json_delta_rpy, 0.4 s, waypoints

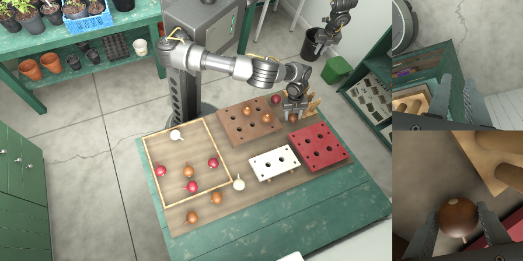R 586 71 39, 28 1 -96, 74 63 22, 51. L 484 421 168, 0 0 -100, 83 56 0, 19. Base. Camera 645 -736 1068, -32 35 -88, 74 67 0

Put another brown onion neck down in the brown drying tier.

{"right": {"position": {"x": -1.1, "y": -0.9, "z": 11.2}, "rotation": {"roll": 0.4, "pitch": 0.0, "yaw": -0.2}, "grip": 0.39}, "left": {"position": {"x": 0.1, "y": -0.1, "z": 0.0}}}
